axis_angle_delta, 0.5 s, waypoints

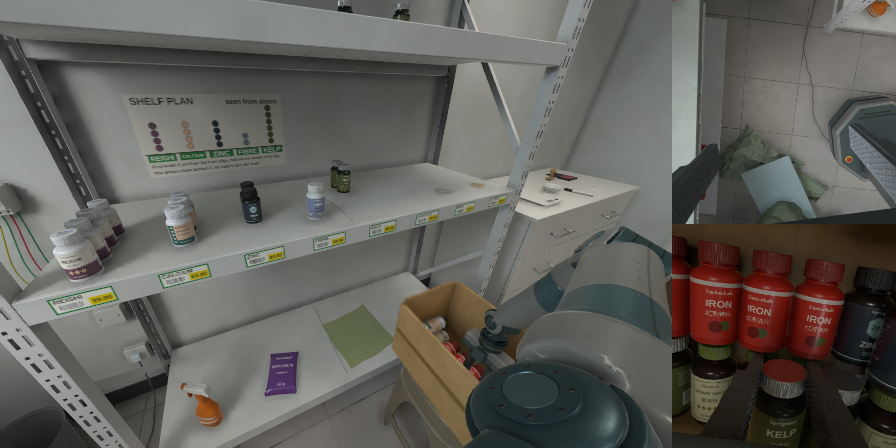R 200 -700 282, 3 13 -99, -97 25 0, 41. L 504 549 1105, 0 0 -100, 0 -100 0, 128. Base. Head -40 28. Camera 123 -60 1107, 68 -57 -46, -64 -77 0

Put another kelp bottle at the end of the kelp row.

right position: -0.2 -0.8 4.8; rotation: -0.61 -0.74 0.29 0.5; gripper: 3.2
left position: 0.0 0.0 0.0; rotation: 0.62 0.75 -0.24 0.1
base: 0.0 0.0 0.0
